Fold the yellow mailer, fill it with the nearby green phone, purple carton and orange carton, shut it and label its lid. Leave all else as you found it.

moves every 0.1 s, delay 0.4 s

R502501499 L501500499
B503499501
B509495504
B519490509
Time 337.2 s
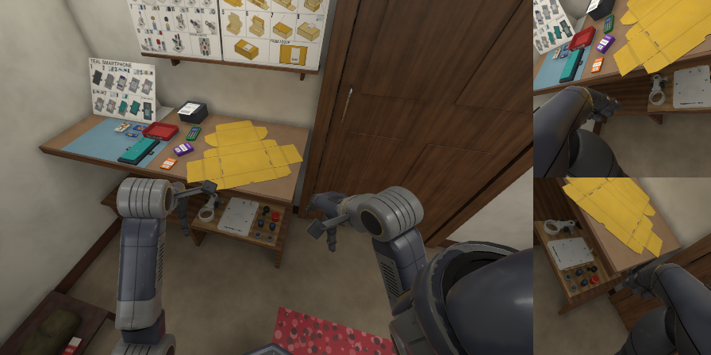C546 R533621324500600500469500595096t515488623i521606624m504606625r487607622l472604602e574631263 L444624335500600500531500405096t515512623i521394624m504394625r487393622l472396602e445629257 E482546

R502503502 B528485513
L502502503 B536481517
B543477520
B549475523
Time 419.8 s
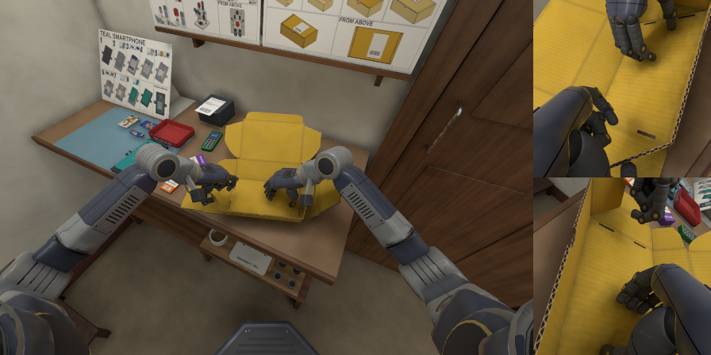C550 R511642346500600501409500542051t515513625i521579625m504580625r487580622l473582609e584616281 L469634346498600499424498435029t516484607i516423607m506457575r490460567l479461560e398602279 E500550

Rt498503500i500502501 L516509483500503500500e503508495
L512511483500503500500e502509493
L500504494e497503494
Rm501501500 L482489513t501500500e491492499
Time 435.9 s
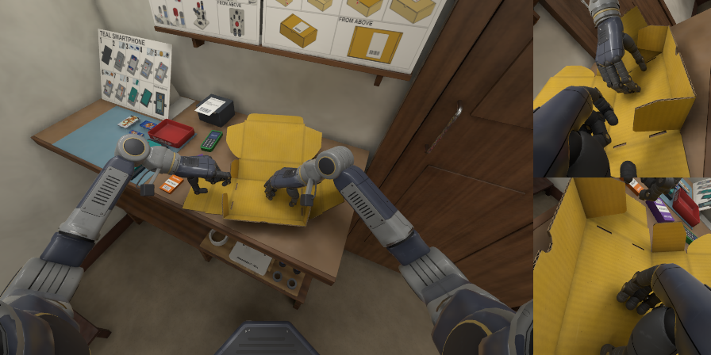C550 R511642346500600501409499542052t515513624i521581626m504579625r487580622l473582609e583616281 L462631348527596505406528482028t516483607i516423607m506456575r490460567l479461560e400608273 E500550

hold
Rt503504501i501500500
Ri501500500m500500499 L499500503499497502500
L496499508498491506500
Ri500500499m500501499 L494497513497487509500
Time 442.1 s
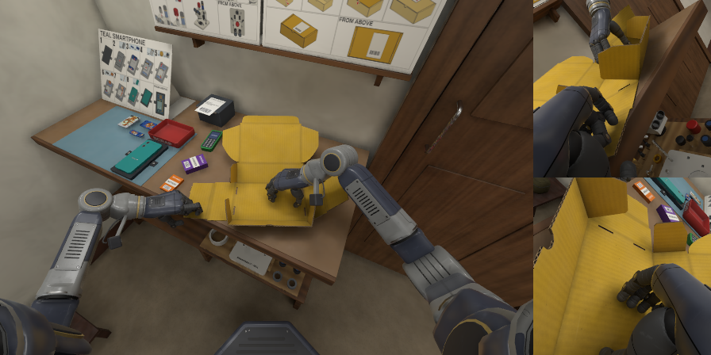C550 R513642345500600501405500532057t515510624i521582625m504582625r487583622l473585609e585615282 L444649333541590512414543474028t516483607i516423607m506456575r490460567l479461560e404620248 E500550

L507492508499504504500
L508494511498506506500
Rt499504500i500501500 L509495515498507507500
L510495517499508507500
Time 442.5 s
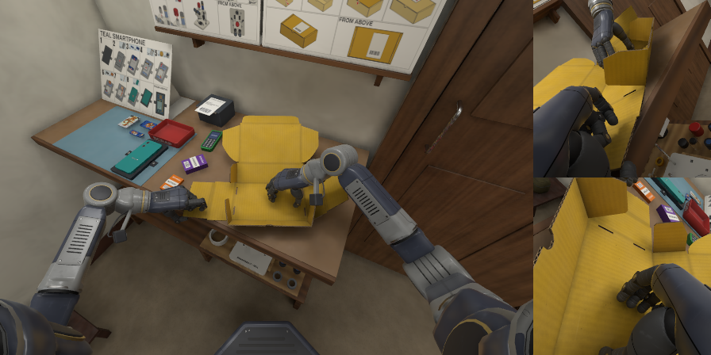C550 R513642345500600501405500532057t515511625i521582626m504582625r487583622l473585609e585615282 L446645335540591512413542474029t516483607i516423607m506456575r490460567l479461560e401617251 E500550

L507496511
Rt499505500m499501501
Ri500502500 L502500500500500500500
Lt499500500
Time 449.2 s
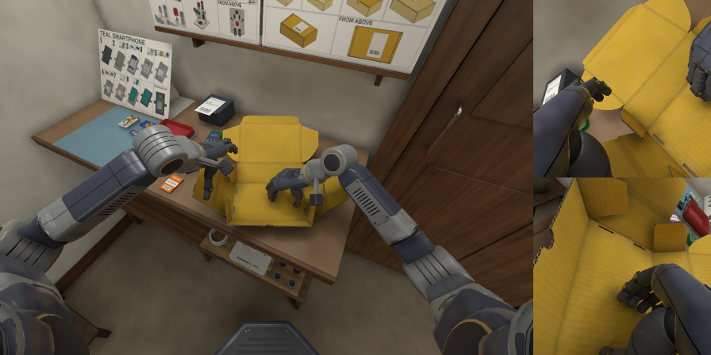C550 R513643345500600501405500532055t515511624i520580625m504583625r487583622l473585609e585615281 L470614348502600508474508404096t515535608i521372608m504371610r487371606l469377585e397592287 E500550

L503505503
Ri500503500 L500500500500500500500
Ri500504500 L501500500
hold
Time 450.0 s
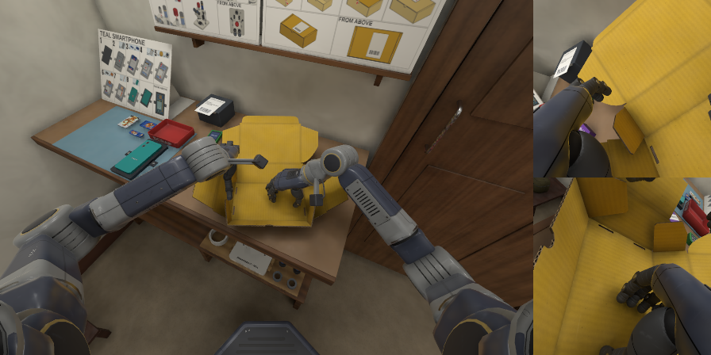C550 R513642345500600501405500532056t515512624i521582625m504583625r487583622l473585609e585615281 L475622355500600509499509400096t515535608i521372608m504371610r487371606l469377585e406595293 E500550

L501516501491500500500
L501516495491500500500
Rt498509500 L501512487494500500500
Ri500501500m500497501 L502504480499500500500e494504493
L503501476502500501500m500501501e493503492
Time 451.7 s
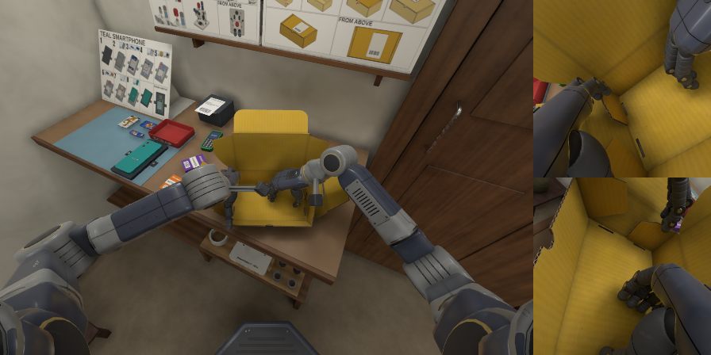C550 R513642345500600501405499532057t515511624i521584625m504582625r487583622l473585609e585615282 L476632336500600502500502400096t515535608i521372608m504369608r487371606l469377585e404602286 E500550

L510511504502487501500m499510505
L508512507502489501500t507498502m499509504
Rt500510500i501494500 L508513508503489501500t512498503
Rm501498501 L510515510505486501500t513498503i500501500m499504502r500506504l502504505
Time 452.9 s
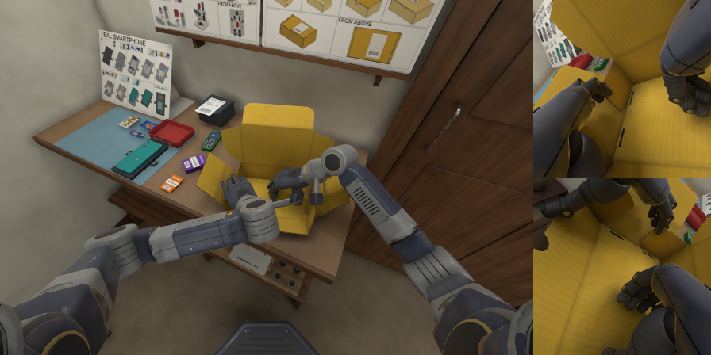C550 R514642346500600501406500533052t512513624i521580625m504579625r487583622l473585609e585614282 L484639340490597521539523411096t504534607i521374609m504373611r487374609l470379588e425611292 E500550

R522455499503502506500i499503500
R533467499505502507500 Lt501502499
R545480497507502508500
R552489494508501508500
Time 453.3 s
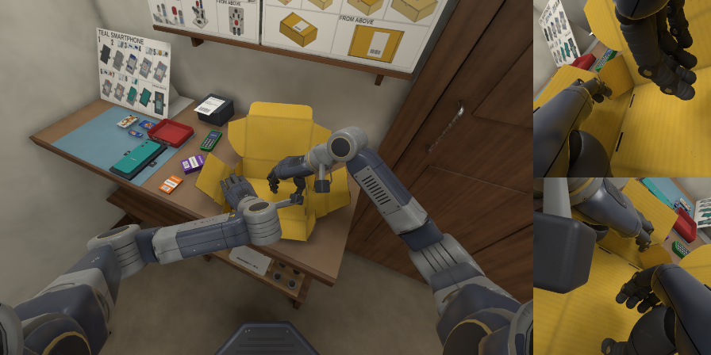C550 R515623344498600501406498533050t516516625i522580625m504582626r487583622l473585609e589607287 L484639339489597523541526412096t515534609i521373609m504372610r487371606l470377586e425611291 E500550

R554493493509501507500
R554497495509501507500e509511469 Lt500500499
R555502496507500508500e506509472 Lt499500500
R555508497506500508500e502507478 Lt499499500
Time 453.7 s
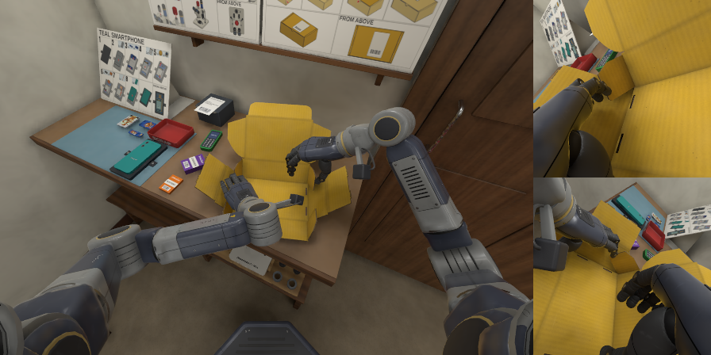C550 R531610344487599511408484535056t515512624i521582625m504583625r487583622l473585609e596610276 L484639339489597523541526412096t516536608i521372609m504372610r487371606l470377586e425611291 E500550

R554514498504499508500e501505483
R539521498503499507500e498506489 Lt499499500
R512529499502499505500
R493534500501499504500 Lt499499501
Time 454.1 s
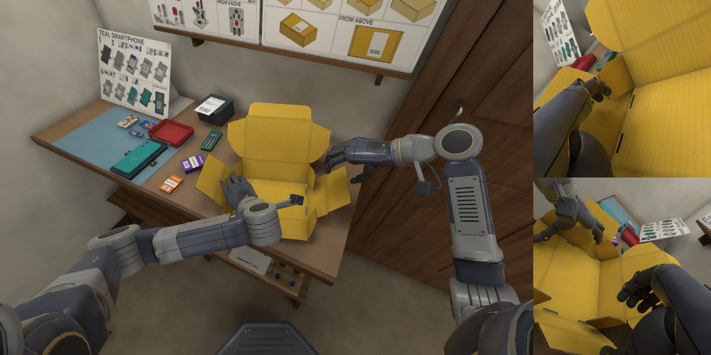C550 R554609343475594523411469533056t515512624i521582625m504583625r487583622l473585609e598615262 L484639340489597523541526412096t516536607i521372609m504372610r487371606l470377586e425611291 E500550

R488534500501499503500
R491527499501500502500
R496512499
R500503499
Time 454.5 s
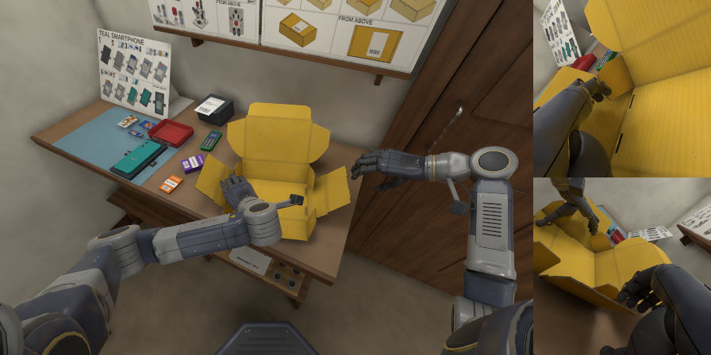C550 R565619343465590527414458530056t515512624i521582625m504583625r487583622l473585609e593620257 L484639339489597523541526412096t516535607i521372609m504372610r487371606l470377586e425611291 E500550

hold
hold
R508500498 L499490499499503499500
R513500498 L497480499497506499500
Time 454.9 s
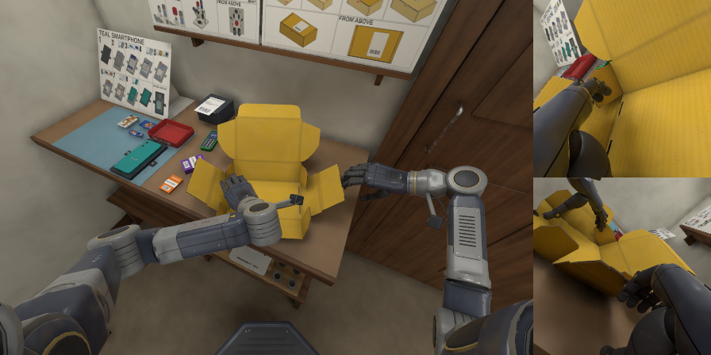C550 R562628343463589528416455530056t515512624i521582625m504582625r487583622l473585609e590623255 L484639340489597523541526412096t515534608i521372609m504372610r487371606l470377586e425611291 E500550

R510500498 L495475501496508499500
L493474503495510499500e482487503
L491476506495512498500e477485500
L489480510495514498500
L487487514495515499500
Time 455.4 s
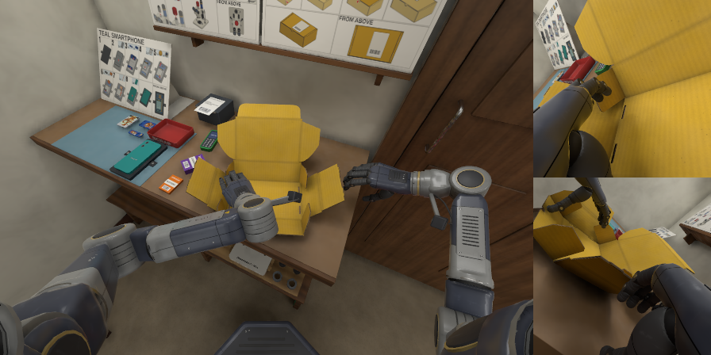C550 R565628343463589528416455530056t515512624i521582625m504582625r487583622l473585609e591623255 L483633339492597521535522409096t515534608i521372609m504371610r487371606l470377586e422608292 E500550

L486493517495515500500
L485496519495515500500
L486497518496514499500
L492498511498509499500
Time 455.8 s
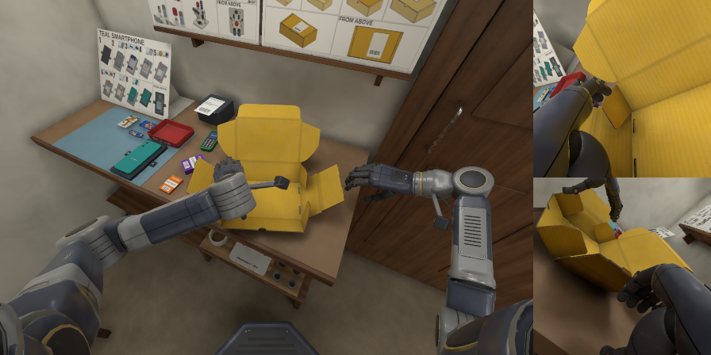C550 R566628342463589528416455530056t515512624i521582625m504582625r487583622l473585609e591623255 L478624343497599514517514402096t515534608i521372609m504371610r487371606l470377586e412603290 E500550

hold
hold
hold
hold
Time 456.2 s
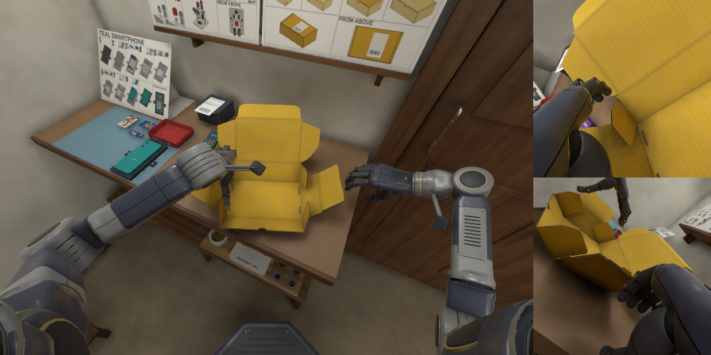C550 R566628342463589528416455530056t515512624i521582625m504582625r487583622l473585609e591623255 L472622351500600507496507400096t515534608i521372609m504371610r487371606l470377586e404600287 E500550

hold
L500499497
hold
hold
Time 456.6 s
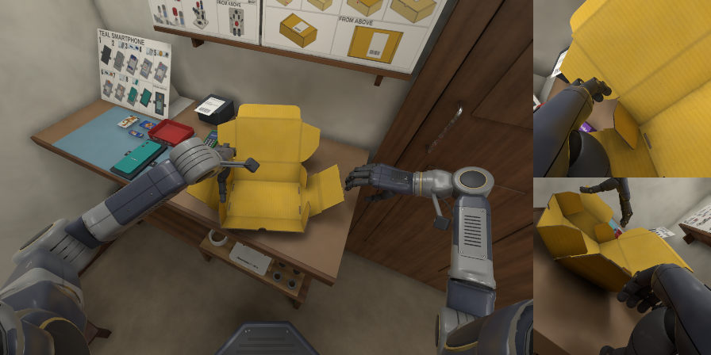C550 R566628342463589528416455530056t515512624i521582625m504582625r487583622l473585609e591623255 L472622351501600507495507400096t515534608i521372609m504371610r487371606l470377586e404600287 E500550

hold
R500499479500498500500 L503508505494500501500
R499498458500496500500e490510479 L504516508489500501500
R498498452500495500500 L503514502490500501500
R496498453499495500500 L501509494492500500500e501497504
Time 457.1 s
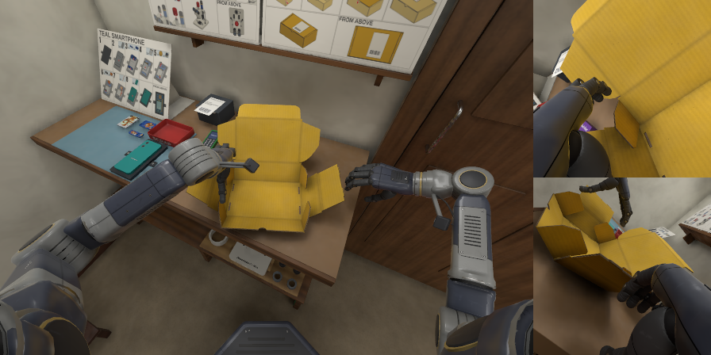C550 R566628342463589528416456530056t515512624i521582625m504583625r487583622l473585609e591623255 L472622351501600507495507400096t515534608i521372609m504371610r487371606l470377586e404600287 E500550

R490499459498495500500 L501505488496500500500
R482500467497495501500 L501502485
R473502476497495502500 L502502483498500500500
R465505485496496502500 L502503484497500500500m501503502
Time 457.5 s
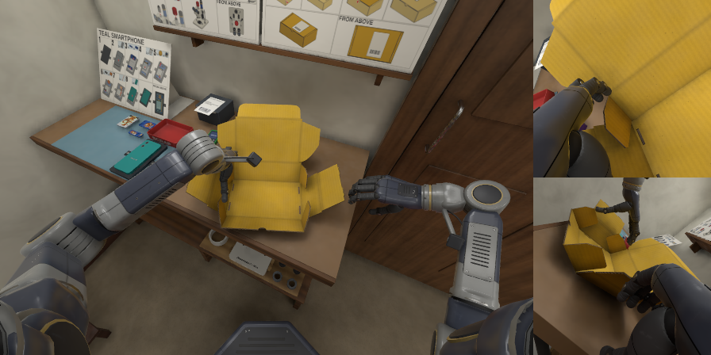C550 R565627326462589526414456525056t515512624i521582625m504583625r487583622l473585609e583628244 L472627352499600493495493400096t515534608i521372609m504371610r487371606l470377586e406598290 E500550

R459506492496497502500 L502504485496500501500m501505503
R456506495496497503500 L501505487495500501500m501506504
R455507497496497503500 L501506489495500500500m501507505
R457506497496497503500 L501506491495500500500m501508505
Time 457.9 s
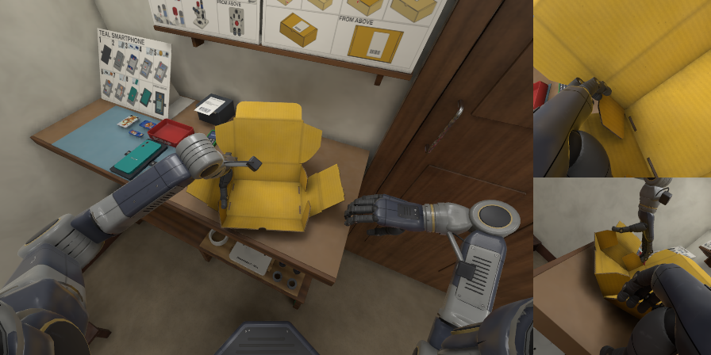C550 R555627313459589520413455521056t515512624i521582625m504582625r487583622l473585609e572632241 L473628346500600491495491401096t515534608i521372609m503368607r487371606l470377586e406600289 E500550

R474504498497498502500 L501506494495500500500
L501507497495500500500m500508505
R501500499 Lm500509506
R502500499 L501507498495500501500m500510506
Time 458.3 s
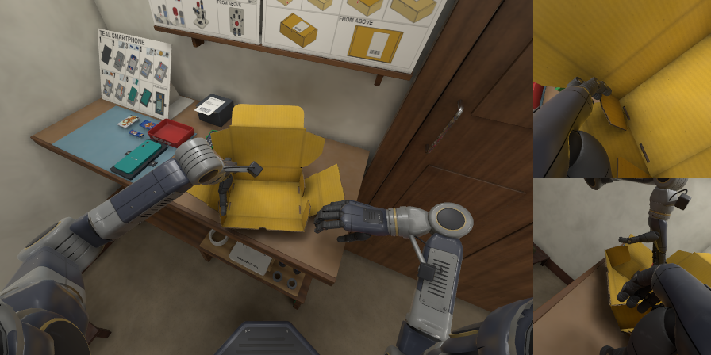C550 R535630311455589513414453520056t515512624i521582625m504583625r487583622l473585609e561634240 L473628342499599488495488401096t515534608i521372609m504368607r487371606l470377586e406600288 E500550

hold
Lm500511507
hold
Lm500511507
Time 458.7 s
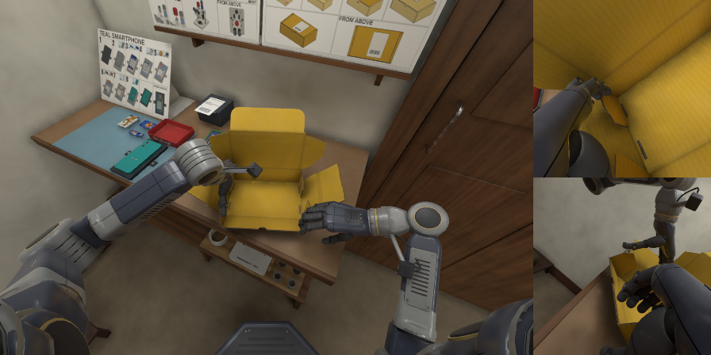C550 R530631311454588510414453520056t515512624i521582625m504583625r487583622l473585609e560634240 L473628342499599488495488401096t515534608i521372609m504369608r487371606l470377586e406601288 E500550

R495505504 Lm500511507
R484513512 Lm500512507
R477515515
R477511512 Lm500513508
R480506507
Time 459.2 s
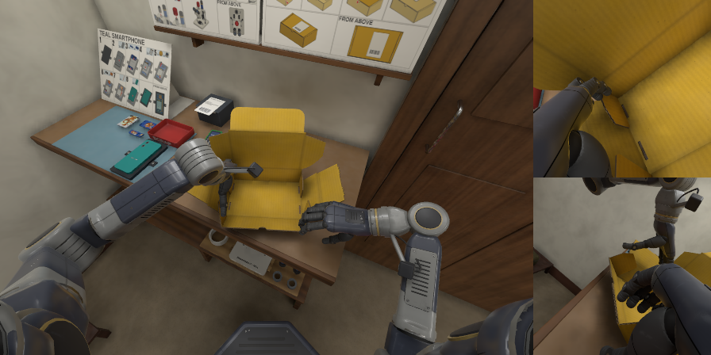C550 R530631311454588511414453520056t515512624i521582625m504583625r487583622l473585609e560634240 L473628342499599488495488401096t515534608i521372609m504370608r487371606l470377586e406600289 E500550

R482501503501501500500
R487495504e512498505 Lm499513507
R494487508
R501484511 L501508496
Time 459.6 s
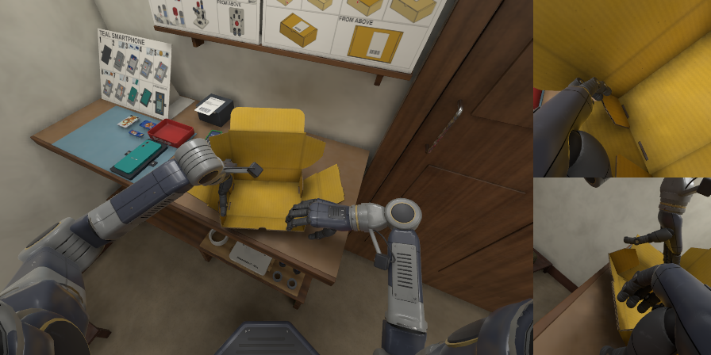C550 R520636317454588510414453520056t515512624i521582625m504583625r487583622l473585609e561634241 L473628342499599488495488401096t515534608i521372609m504370609r487371606l470377586e406600288 E500550

R502485512 Lm500514507
R502487514
R502489515
R501492512t500501500 L501510496497500500500
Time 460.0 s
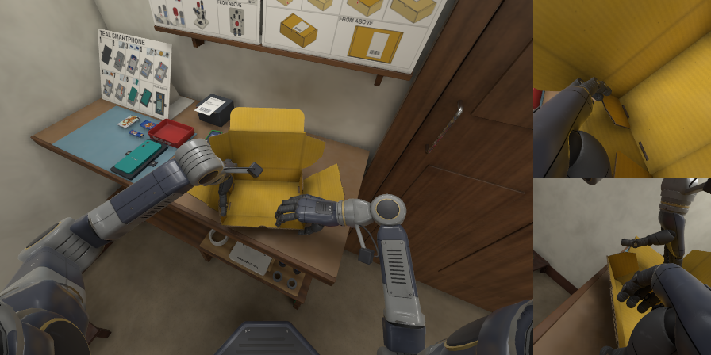C550 R516632320455588511414453520056t515511624i521582625m504583625r487583622l473585609e569633245 L473628342499599488495488401096t515534608i521372609m504370610r487371606l470377586e406600289 E500550

L502513495502500500500m501515507
L502516495505499499500e496509487
Rt499502500 L502517495506499499500m502514506
Rt498502500 L502517495506499500500
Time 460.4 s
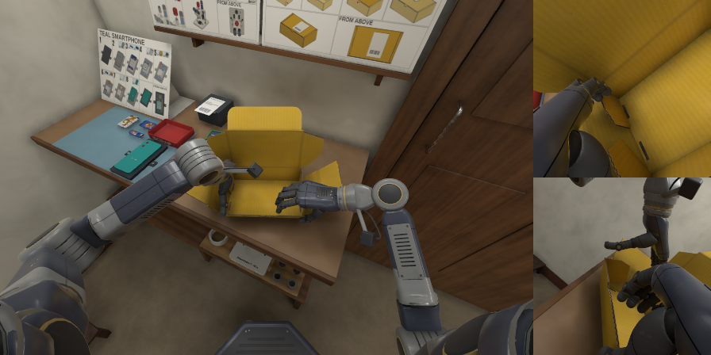C550 R516627326455588511414453520057t516511624i521582625m504583625r487583622l473585609e577629253 L473628342499599489495489401096t515534608i521372609m503371610r487371606l470377586e406601288 E500550

L502516496506499500500
L503514497504499500500m502515506
hold
L502508497
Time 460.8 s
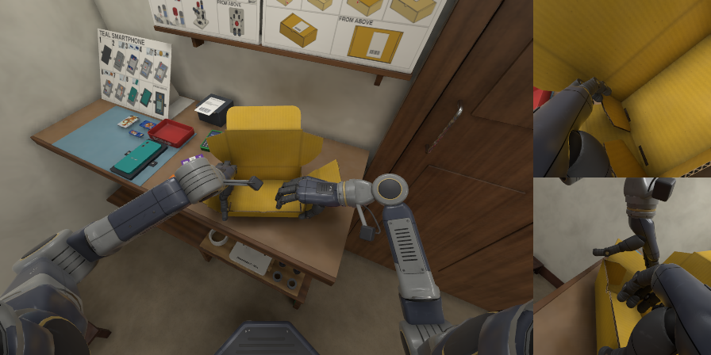C550 R516626327454588511414453520056t516511624i521582625m504583625r487583622l473585609e577629253 L473631342500600505497505400096t515534608i521372609m503371610r487371606l470377586e404605281 E500550

hold
hold
R501500500 L506510498499494500500
R504500498 L510513499502488500500t501500500
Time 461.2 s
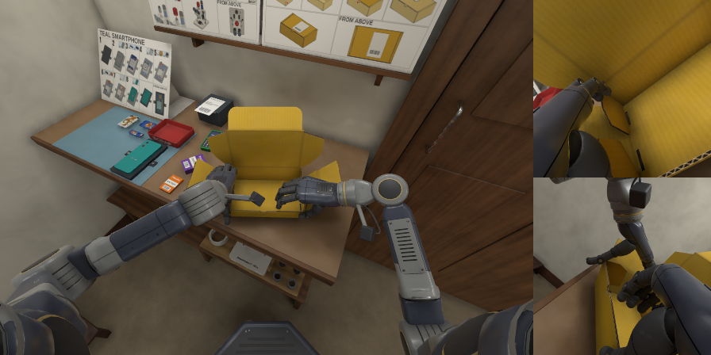C550 R516626327454588511414453520056t515511624i521582625m504583625r487583622l473585609e577629253 L473634342500599515498515401096t515535608i521372609m504371610r487371606l470377586e404608278 E500550

R520502489500498500500 L511514500503486500500
R537504481500496500500 L511514501503486501500m499515507
R545501480t501499500e504500487 L511514502503485501500t501499501
R547498482 L511513503502486501500m498516507
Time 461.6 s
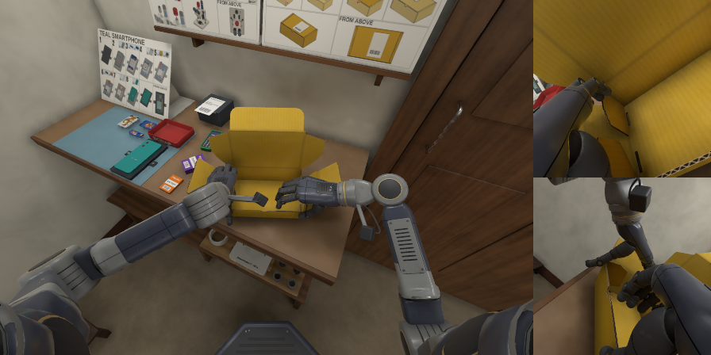C550 R516626327454588511414453520055t514512624i521582625m504583625r487583622l473585609e577629253 L475635343498598519507519402096t514535607i521372609m506371610r487371606l470377586e407610279 E500550

R548498486 L507511502499491500500
R548499491501501499500 Lt502499501
R548501498503503498500 Lm498516506
R548502504504505497500 Lt502499501
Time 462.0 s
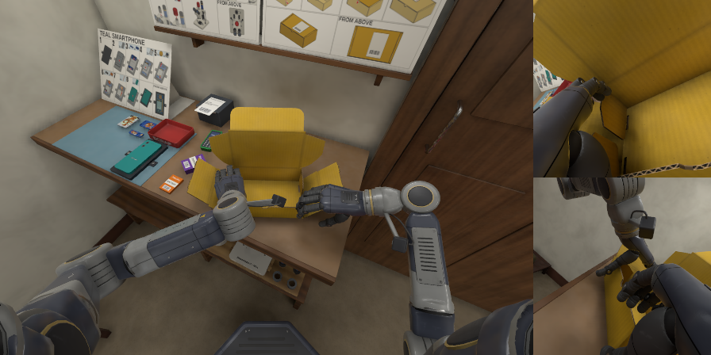C550 R534626319454588510414453517056t515512624i521582625m504583625r487583622l473585609e577630246 L479637345492596528527529408096t514535608i521372609m506371610r487371606l470377586e417614283 E500550

R547503508504506497500e520491500
R545503512505506497500 Lt502498501m497516507
R534504518504506498500
R520505525503506498500
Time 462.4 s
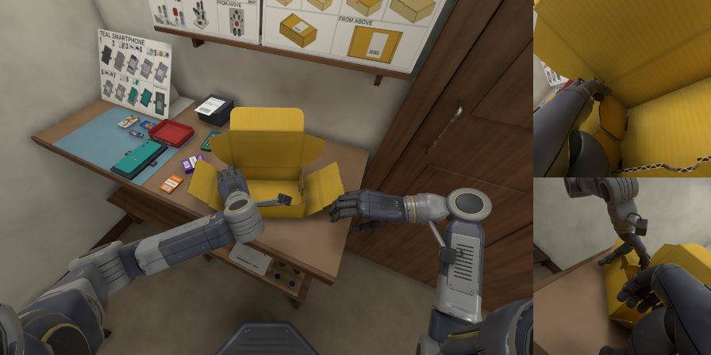C550 R555626318456588516413454519056t515511624i521582625m504583625r487583622l473585609e581629245 L479637345491595529529530409096t515535608i521372609m505371610r487371606l470377586e419614284 E500550

R503505534502505499500
R490505541501504500500
R484505544500504500500 Lt501500500
R484505541500504500500e508491525
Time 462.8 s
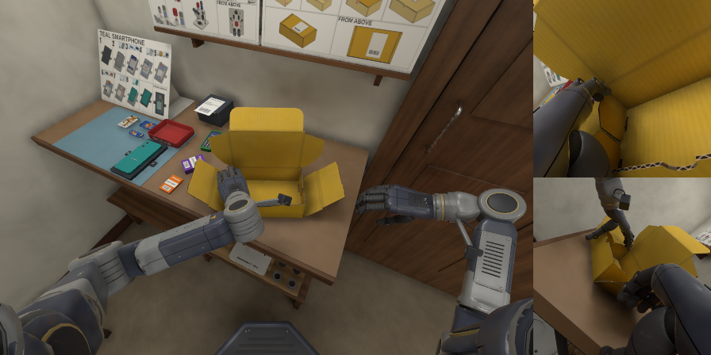C550 R570628327461589525414455524056t515511624i521582625m504583625r487583622l473585609e588625246 L479637345491595529528530409096t516534608i521372609m504371610r487371606l470377586e418614284 E500550

R490503525e505494515
R496501508e501498506
hold
Lt500501500
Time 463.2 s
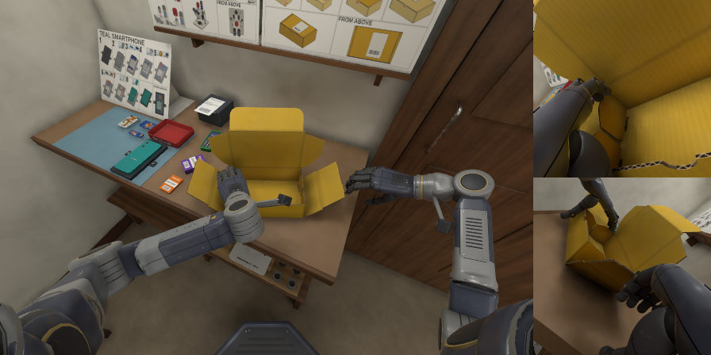C550 R564630345462589527416455529056t515511624i521582625m504583625r487583622l473585609e592621257 L479637345491595529528531409096t516534608i521372609m504371610r487371606l470377586e418614284 E500550

hold
Lm497516507
hold
R500501500
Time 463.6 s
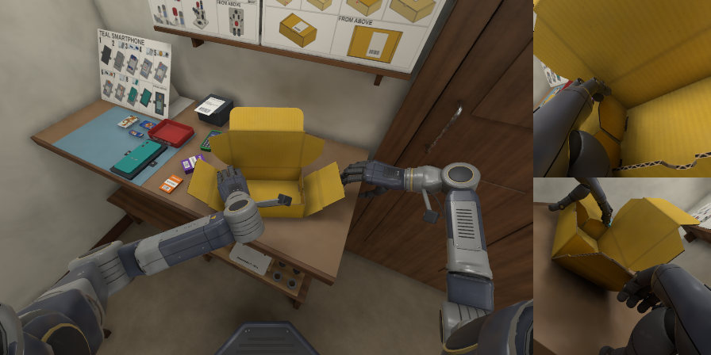C550 R563630347463588528416455530056t515511624i521582625m504583625r487583622l473585609e592621258 L479637345491595529528531409096t516534608i521372609m504371610r487371606l470377586e418614284 E500550

Lt500499500
hold
Lm499517507
Lt500499501
